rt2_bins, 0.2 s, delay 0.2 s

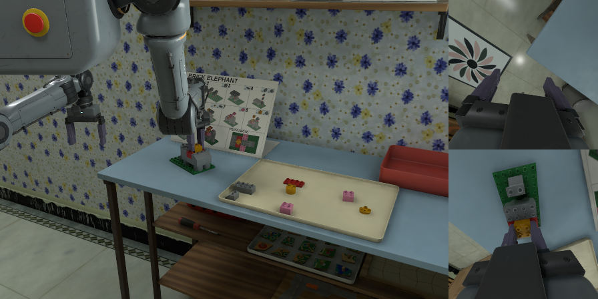R 536 -228 83, 0 0 -100, 68 -73 0, 30. L 447 125 131, 0 0 -100, 0 -100 0, 94. Base. Camera -807 -444 626, 92 8 -38, 8 -100 -1

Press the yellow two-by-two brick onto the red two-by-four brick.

0 128 128 128 128 128 128 131 128 128 128 128 128 128 0 128 128 128
